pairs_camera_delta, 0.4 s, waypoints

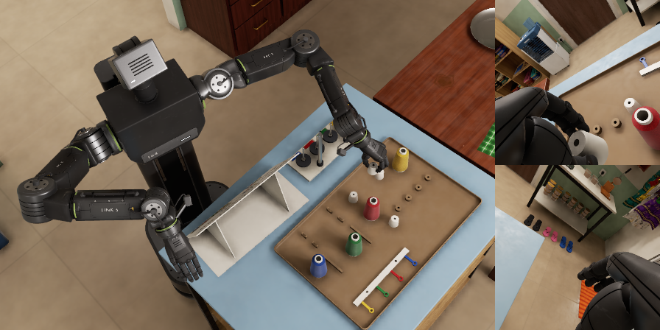R -151 252 1484, 10 53 84, 49 71 -50, 81, tips 13 -10 103, 18 89 104, 3 90 105, -11 90 102, -24 88 86. L 406 5 1802, 12 53 84, -91 -29 31, 22, tips 13 -21 104, 21 -55 106, 6 -56 105, -9 -35 47, -18 -35 43. Base. Camera 1763, -11 -53 -84

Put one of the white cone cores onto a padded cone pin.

R: position x=+0 y=+0 z=+0 | L: position x=-39 y=-155 z=+31 rotation rx=-0.9 ry=-4.9 rz=-7.2 grip=-15 thumb thumb_x=+1 thumb_y=-12 thumb_z=-3 index index_x=-1 index_y=+6 index_z=-1 middle middle_x=+0 middle_y=+6 middle_z=-2 ring ring_x=+0 ring_y=+0 ring_z=+0 little little_x=+0 little_y=+0 little_z=+0 | base forward=+0 left=+0 turn_left=+0.0
